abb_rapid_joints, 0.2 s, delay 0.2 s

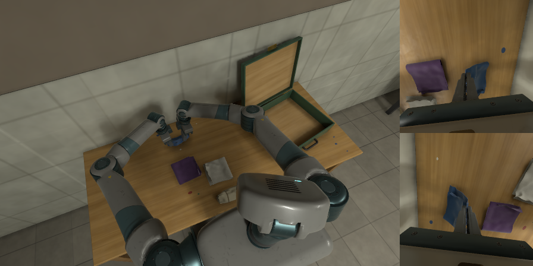R joints 73 6 -89 60 81 -76 -41, 702 31 83, -2 13 -99, -100 -7 1, 4. L joints 75 24 -93 75 84 -72 -35, 696 116 84, 0 -13 -99, 100 8 -1, 4. Torso joints 809. Base. Camera 36 141 1168, 52 -16 -84, -36 -93 -4
T_ROB_R: MoveAbsJ [73.3,6.3,-88.6,59.9,80.6,-75.9,-40.7], vmax, fine, tool0;
T_ROB_R: g_MoveTo 4.3;
T_ROB_L: MoveAbsJ [75.1,24.4,-92.5,74.5,83.6,-71.8,-35.3], vmax, fine, tool0;
T_ROB_L: g_MoveTo 3.5;
Set_torso [809.4];
Set_base [0.0,0.0,0.0];

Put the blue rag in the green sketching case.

T_ROB_R: MoveAbsJ [78.1,7.4,-86.9,61.1,86.1,-80.1,-42.1], vmax, fine, tool0;
T_ROB_R: g_MoveTo 4.1;
T_ROB_L: MoveAbsJ [79.9,24.4,-90.8,75.6,87.5,-78.3,-34.1], vmax, fine, tool0;
T_ROB_L: g_MoveTo 3.7;
Set_base [0.0,0.1,0.0];
